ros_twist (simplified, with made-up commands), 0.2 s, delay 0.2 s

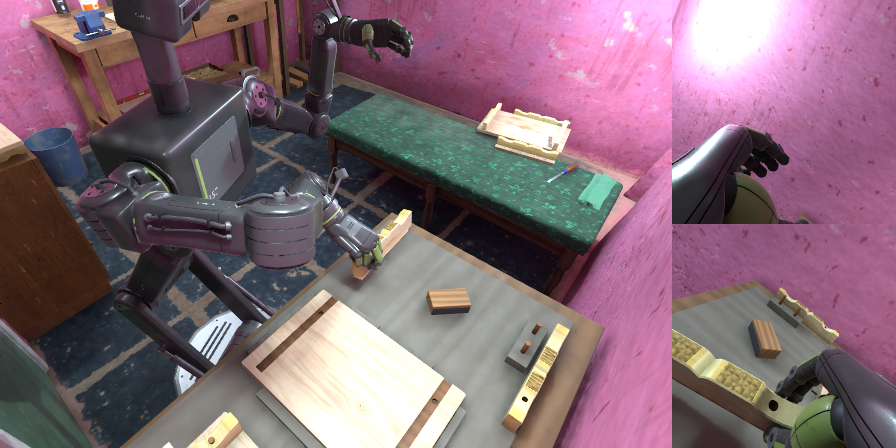R 424 23 104, 18 5 -98, 96 -23 16, 19, tips 15 27 125, 23 61 126, 6 61 124, -10 43 57, -22 41 52. L 366 388 445, 60 -75 -29, -80 -53 -29, 61, tips 15 -10 125, 21 -85 126, 4 -87 125, -12 -86 122, -28 -89 109. Base. Camera 545 -572 797, -23 69 -69, 95 32 1

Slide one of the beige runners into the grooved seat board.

right_twist: {linear: {x: 0.031, y: 0.003, z: 0.067}, angular: {x: -0.19, y: -0.23, z: 0.64}}
right_gripper: {position: 0.004}
right_thumb: {thumb_x: -0.001, thumb_y: -0.005, thumb_z: 0.005}
right_index: {index_x: 0.000, index_y: 0.000, index_z: 0.000}
right_middle: {middle_x: 0.000, middle_y: 0.000, middle_z: 0.000}
right_ring: {ring_x: 0.000, ring_y: 0.000, ring_z: 0.000}
right_little: {little_x: 0.000, little_y: 0.000, little_z: 0.000}
left_twist: {linear: {x: -0.011, y: -0.108, z: -0.042}, angular: {x: 0.61, y: -0.16, z: -0.41}}
left_gripper: {position: 0.063}
left_thumb: {thumb_x: 0.000, thumb_y: 0.000, thumb_z: 0.000}
left_index: {index_x: 0.000, index_y: 0.000, index_z: 0.000}
left_middle: {middle_x: 0.000, middle_y: 0.000, middle_z: 0.000}
left_ring: {ring_x: 0.000, ring_y: 0.000, ring_z: 0.000}
left_little: {little_x: 0.000, little_y: 0.000, little_z: 0.000}
cmd_vel: {linear: {x: 0.000, y: 0.000}, angular: {z: 0.00}}
